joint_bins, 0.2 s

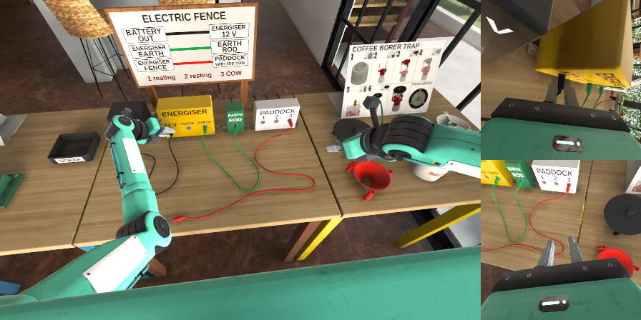R joints 61 82 -78 131 -130 49 42, 511 -336 204, 59 20 -78, 34 -94 2, 29. L joints 36 -8 26 67 25 -78 171, 775 204 56, 52 -56 -64, 1 -75 66, 14. Torso joints 709. Base. Camera 123 -10 692, 60 -7 -80, -11 -99 0

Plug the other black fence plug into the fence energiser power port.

128 128 128 128 128 128 128 66 128 128 128 127 128 128 128 0 128 128 128 128
